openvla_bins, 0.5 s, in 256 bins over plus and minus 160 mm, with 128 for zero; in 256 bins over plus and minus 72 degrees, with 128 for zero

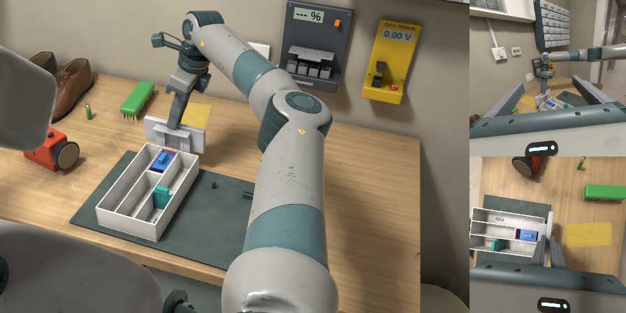R -144 -83 1139, -31 67 67, 31 -59 74, 13. L -407 -136 825, 89 -20 42, 45 57 -69, 128. Base. Camera 806, 5 -77 -64

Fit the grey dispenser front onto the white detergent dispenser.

127 134 132 128 128 128 0 128 128 128 128 128 128 255 128 128 128
